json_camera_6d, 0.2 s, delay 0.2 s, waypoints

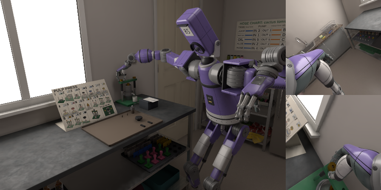R -188 -135 1803, 3 96 29, -95 -6 29, 26, tips 15 26 124, 24 67 125, 6 66 124, -10 40 65. L 380 65 737, 3 96 29, 84 -19 52, 96, tips 15 12 123, 21 -106 124, 4 -106 125, -13 -107 122. Base. Camera 611, -3 -96 -29
{"right": {"position": [-0.188, -0.135, 1.803], "rotation": [-0.297, 0.286, -0.911, -0.954, -0.055, 0.294], "gripper": 0.026, "thumb": [0.015, 0.026, 0.124], "index": [0.024, 0.067, 0.125], "middle": [0.006, 0.066, 0.124], "ring": [-0.010, 0.040, 0.065]}, "left": {"position": [0.380, 0.065, 0.737], "rotation": [-0.548, -0.226, 0.805, 0.836, -0.186, 0.516], "gripper": 0.096, "thumb": [0.015, 0.012, 0.123], "index": [0.021, -0.106, 0.124], "middle": [0.004, -0.106, 0.125], "ring": [-0.013, -0.107, 0.122]}, "base": [0.000, 0.000, 0.000]}

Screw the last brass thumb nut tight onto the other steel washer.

{"right": {"position": [-0.189, -0.135, 1.803], "rotation": [-0.768, 0.207, -0.607, -0.640, -0.206, 0.740], "gripper": 0.011, "thumb": [0.017, 0.042, 0.120], "index": [0.023, 0.059, 0.123], "middle": [0.005, 0.059, 0.122], "ring": [-0.010, 0.040, 0.061]}, "left": {"position": [0.380, 0.065, 0.737], "rotation": [-0.548, -0.227, 0.805, 0.836, -0.186, 0.516], "gripper": 0.096, "thumb": [0.015, 0.012, 0.123], "index": [0.021, -0.106, 0.124], "middle": [0.004, -0.106, 0.125], "ring": [-0.013, -0.107, 0.122]}, "base": [0.000, 0.000, 0.001]}
